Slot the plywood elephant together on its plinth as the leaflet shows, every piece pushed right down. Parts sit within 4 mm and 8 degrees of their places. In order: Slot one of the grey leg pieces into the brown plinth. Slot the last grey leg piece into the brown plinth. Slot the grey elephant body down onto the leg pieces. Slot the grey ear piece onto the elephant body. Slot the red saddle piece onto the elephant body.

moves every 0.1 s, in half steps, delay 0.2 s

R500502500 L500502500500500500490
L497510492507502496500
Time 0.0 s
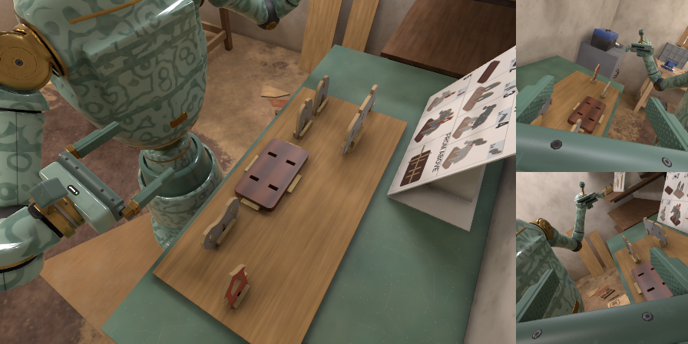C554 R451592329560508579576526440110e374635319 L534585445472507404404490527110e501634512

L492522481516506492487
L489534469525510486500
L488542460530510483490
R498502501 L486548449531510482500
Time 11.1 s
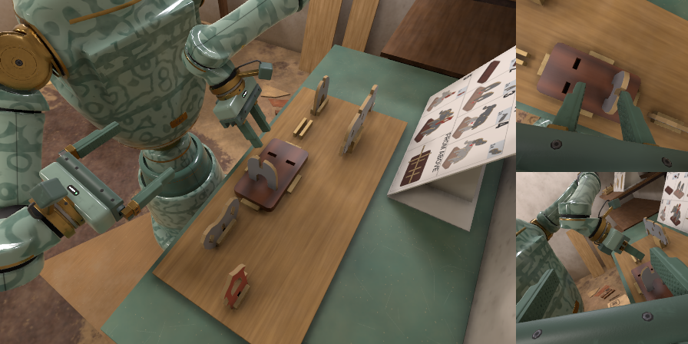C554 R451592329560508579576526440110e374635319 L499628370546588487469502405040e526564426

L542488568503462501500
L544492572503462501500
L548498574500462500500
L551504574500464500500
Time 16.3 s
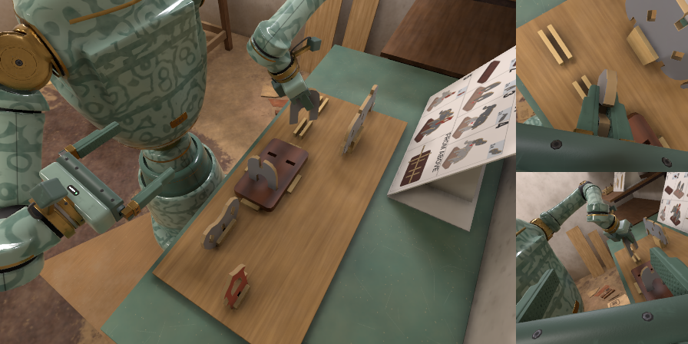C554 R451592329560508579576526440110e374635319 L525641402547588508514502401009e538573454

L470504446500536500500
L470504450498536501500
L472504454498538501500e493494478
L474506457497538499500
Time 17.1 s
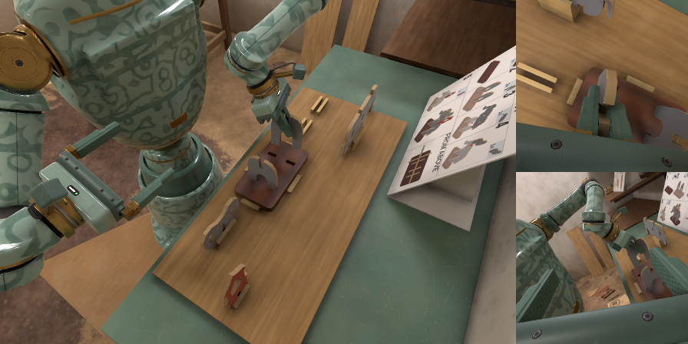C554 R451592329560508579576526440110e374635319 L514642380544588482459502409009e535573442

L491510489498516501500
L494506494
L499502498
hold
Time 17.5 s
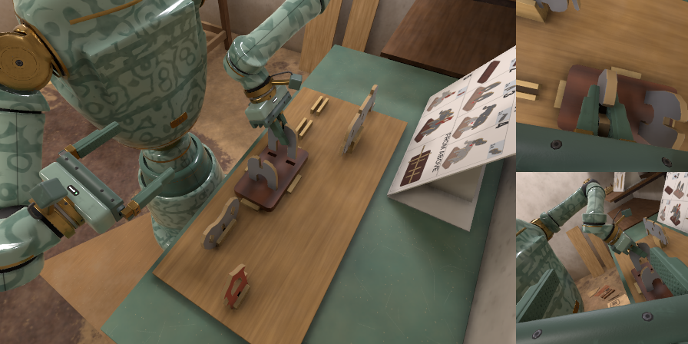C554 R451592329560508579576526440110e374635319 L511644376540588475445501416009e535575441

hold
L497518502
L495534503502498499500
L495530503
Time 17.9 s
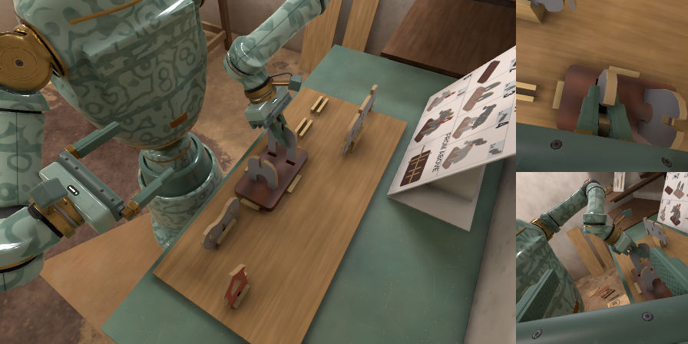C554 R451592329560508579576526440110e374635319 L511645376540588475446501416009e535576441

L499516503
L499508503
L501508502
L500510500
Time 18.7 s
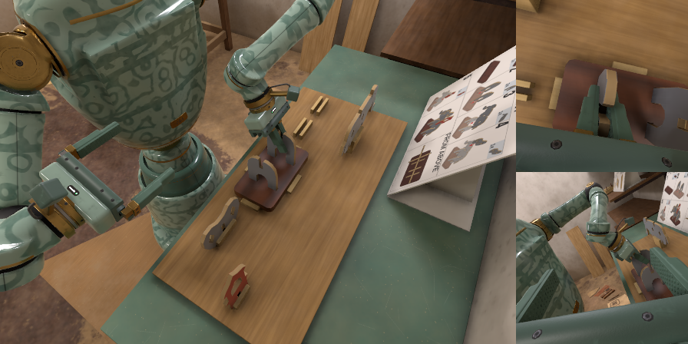C554 R451592329560508579576526440110e374635319 L511651377541588476446502416009e535579440

L498508501
L498516501
L500518500
L500514500
hold
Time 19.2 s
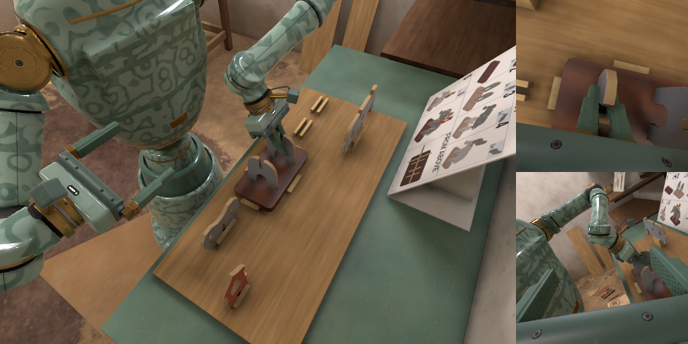C554 R451592329560508579576526440110e374635319 L511653377541588476446502416009e535580439

hold
L498512501500500500531
hold
L500508500
hold
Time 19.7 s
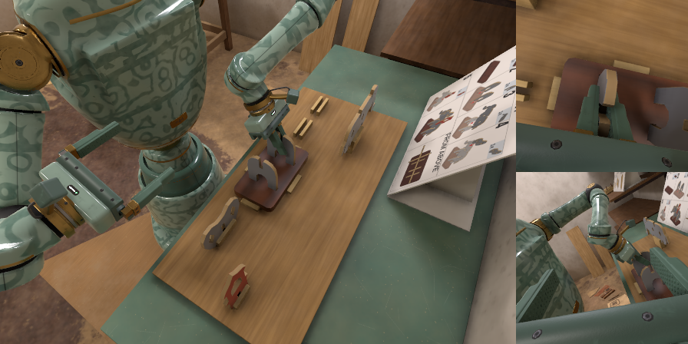C554 R451592329560508579576526440110e374635319 L511654377541588476446502416032e535581439

L498496501
L493478504
L488456508
L484430513500504500500
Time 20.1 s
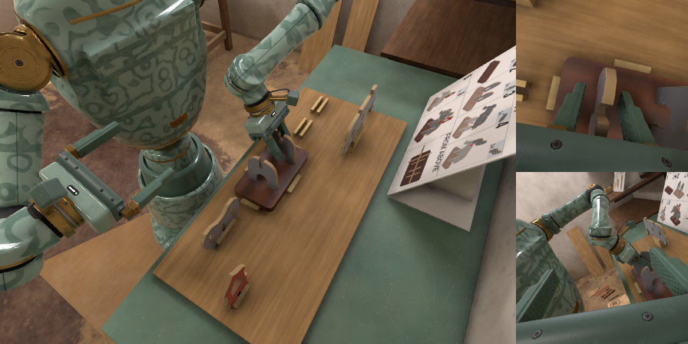C554 R451592329560508579576526440110e374635319 L511653377541588476446502416040e535580439

L484416515500512500500
L498430516500522500500
L512452511500532500500
L523468509499536498500e514480570
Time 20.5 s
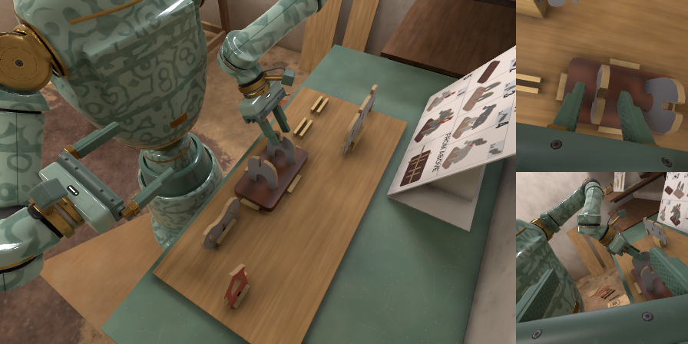C554 R451592329560508579576526440110e374635319 L508637379539588473441502419040e536570445

L529476508499536498500e512484573
L534480509499536498500
L537482509500536500500
L543486510500536500500
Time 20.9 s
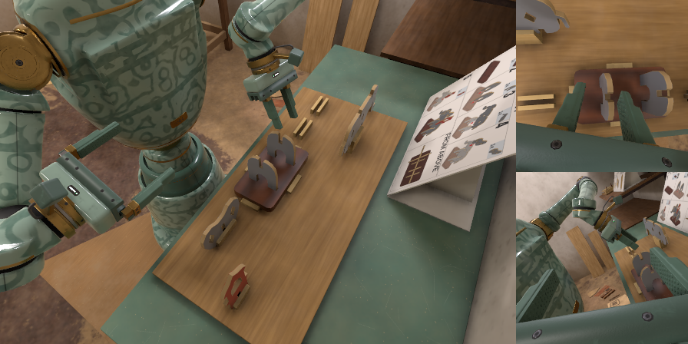C554 R451591329560508579576526440110e373634319 L513630381531588463422502438040e538568460

L547488510497536499500
L550490511497536499500
L550494511499538498500
L553496511499538498500
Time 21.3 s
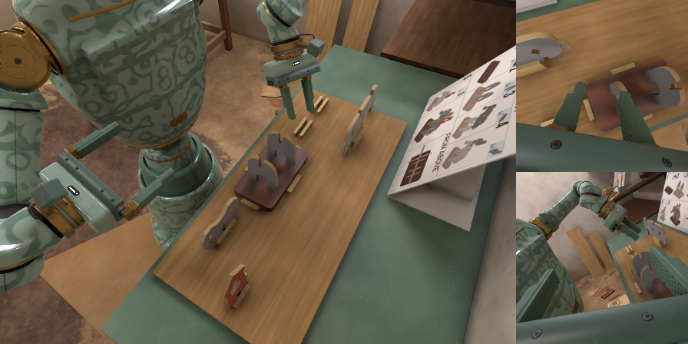C554 R451592329560508579576526440110e373634320 L522627383519588456408501461040e539570476

L553498511500536500500
L553500511500536500500
L551502509499536498500
L550504511499536498500
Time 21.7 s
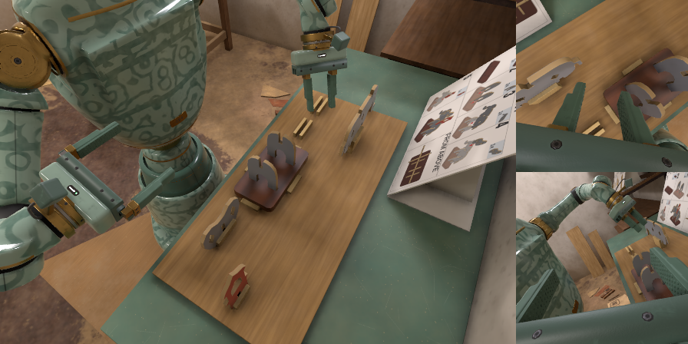C554 R451592329560508579576526440110e373634319 L534626385506587452401500488040e538573484

L550506511499538498500
L547508510499538498500
L542510509499538498500
L537510509500536500500
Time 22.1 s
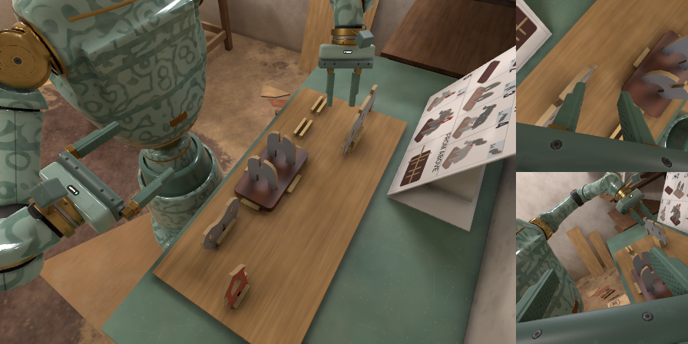C554 R451592329560508579576526440110e373634319 L545627388492587451401500516040e538575486

L532512508500536500500
L526512507499534498500
L520512506499530498500
L515514505499520498500
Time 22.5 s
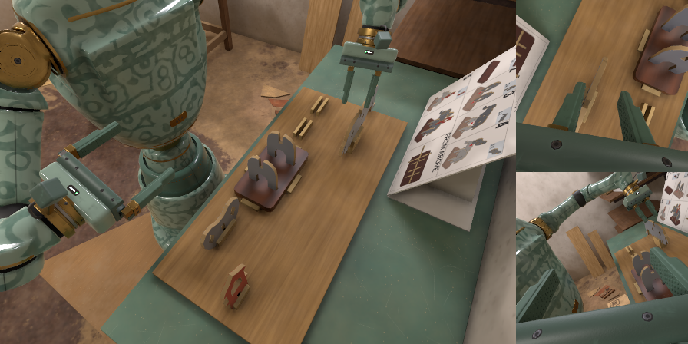C554 R451592329560508579576526440110e373634319 L553629389479587455409500542040e539576481

L509514503501512497500
L502510503502506499500
hold
hold
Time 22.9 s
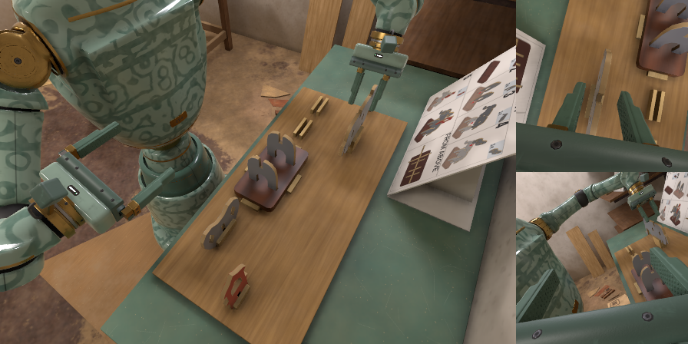C554 R451592329560508579576526440110e373634319 L556631390474587458416501554040e539577479

hold
L499522503
L499542503501500502493
L499552503
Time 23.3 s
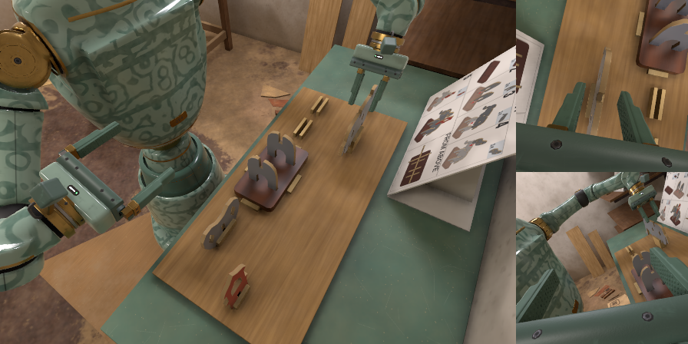C554 R451592329560508579576526440110e373634319 L555633391473587458416500554040e539578479

L499554503502498499487
L500546500
L500532500500500500500
L500518500
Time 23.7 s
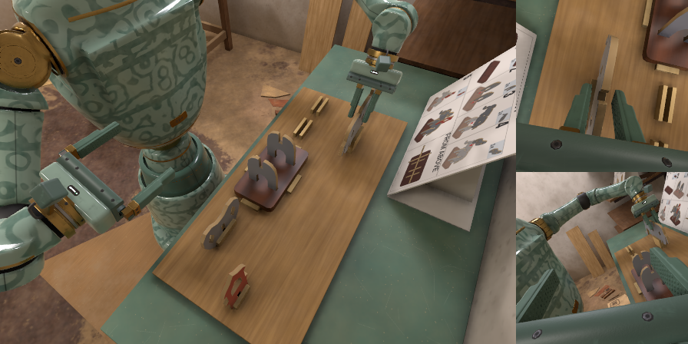C554 R451592329560508579576526440110e373634319 L556643391474587459416500554026e539582478

hold
hold
L498502501500500500474
hold
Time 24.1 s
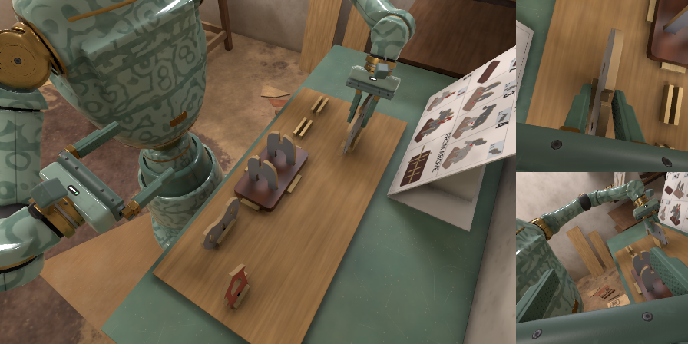C554 R451592329560508579576526440110e373634319 L556646391473587459416499554026e539583477

hold
hold
L498498501
L498476501
L494450499
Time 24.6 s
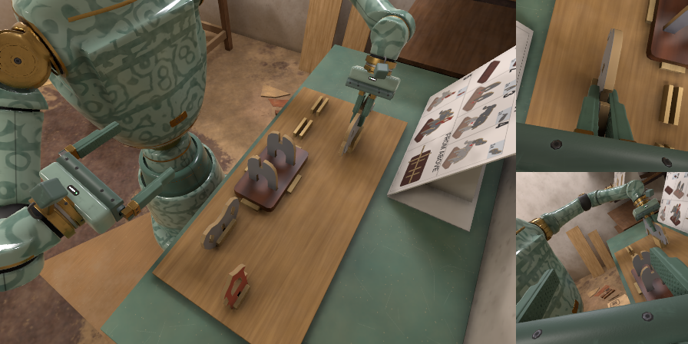C554 R451592329560508579576526440110e373634319 L555646391473587459416499554009e539583478

L469438489e498464508
L441440476e499466503
L424448468e499472496
L416458466e499476491
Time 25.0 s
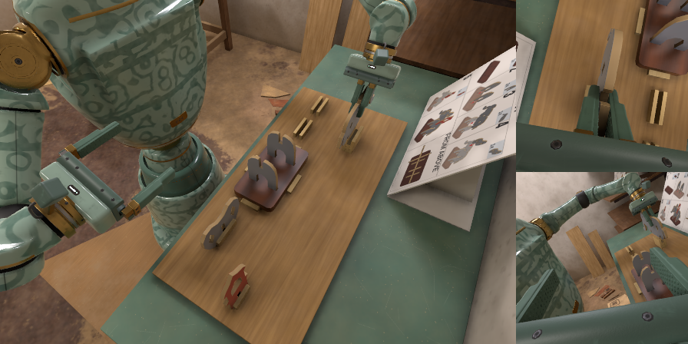C554 R451592329560508579576526440110e374635319 L549634388473587459416500554009e539578479

L413464466e499476484
L411470465e500480478
L411472462e500478467
L409476463
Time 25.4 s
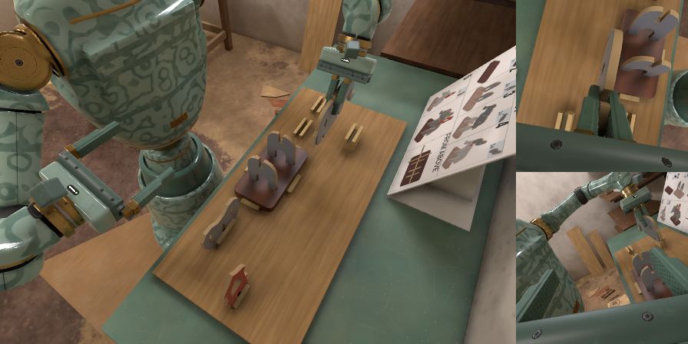C554 R451592329560508579576526440110e374635319 L531625380473587459416500554009e539573475

L409476463
L411480465
L421486466498502501500
L432490473
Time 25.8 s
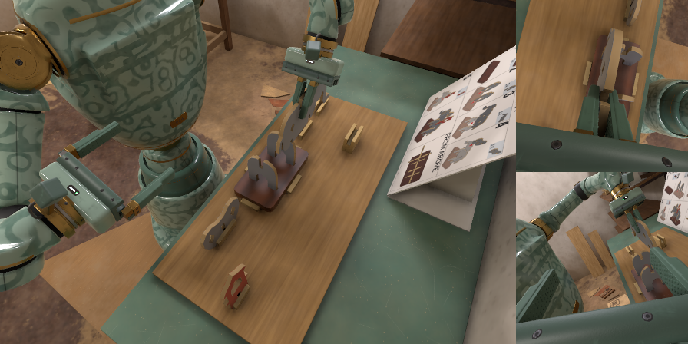C554 R451592329560508579576526440110e374635319 L512620372474587459416500554009e539569466

L452498481
L469504489
L485504495
hold
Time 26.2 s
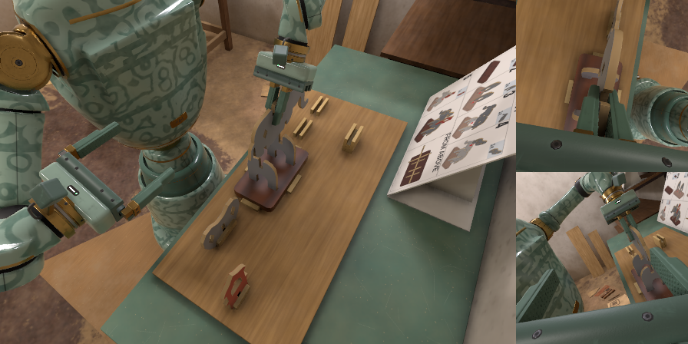C554 R451592329560508579576526440110e374635319 L500619367473587459416500554009e538568459

hold
L500520500
L501536497501498497500
L501536497
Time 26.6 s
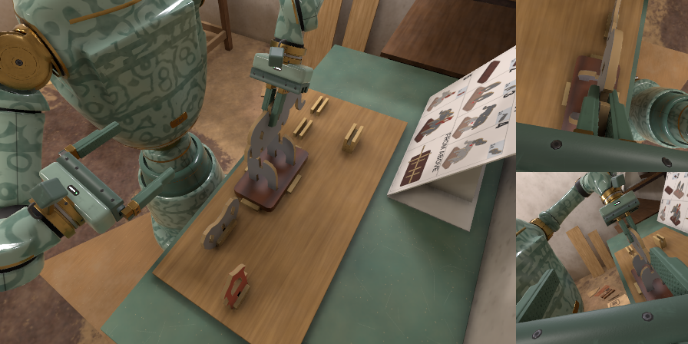C554 R451592329560508579576526440110e374635319 L500620367473587458416500554009e538568458

L500528500
L500530500
L500534500e501506497
L500524500
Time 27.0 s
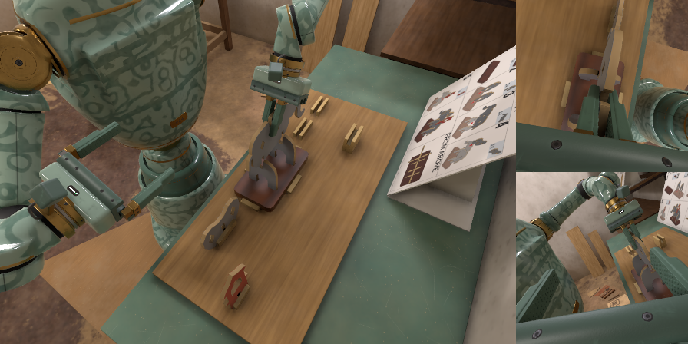C554 R451592329560508579576526440110e374635319 L500628366474587459416501554009e539571457

hold
hold
hold
L499510503
L499520503
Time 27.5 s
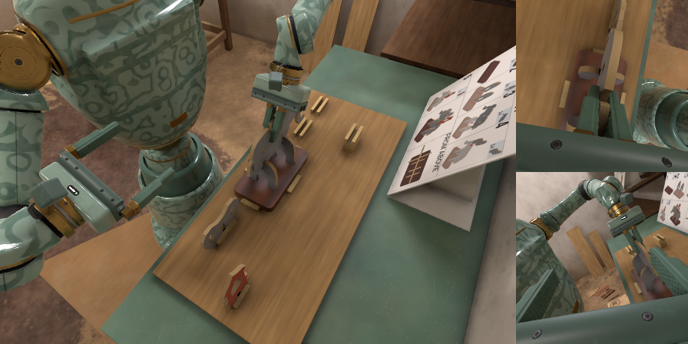C554 R451592329560508579576526440110e374635319 L500631366474587459416501554009e539572456

L500526500
L500524500
L498520501
L498516501
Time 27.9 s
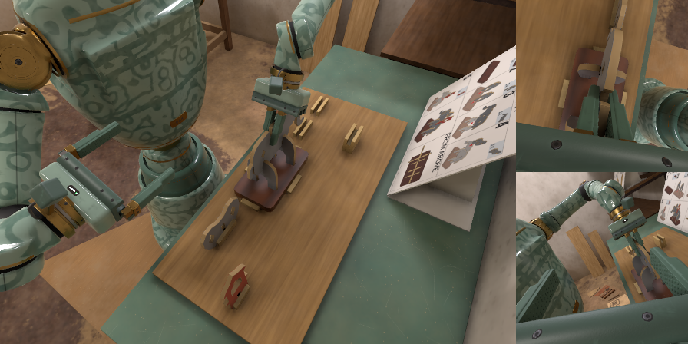C554 R451592329560508579576526440110e374635319 L500635366474587459416501554009e539574456

L498510501
hold
hold
L500510500501500502531
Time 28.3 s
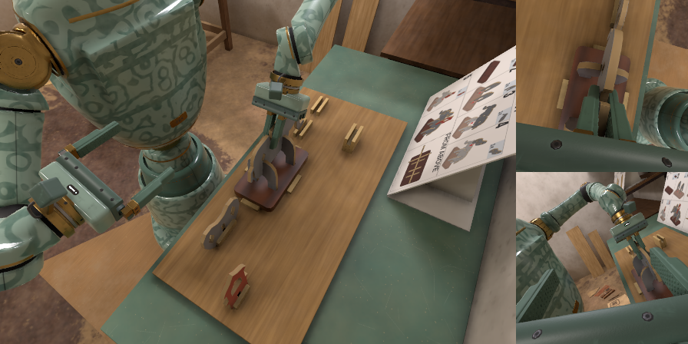C554 R451592329560508579576526440110e374635319 L500636366474587458416501554009e539575456

hold
hold
hold
R501508502494498502490 L502488506
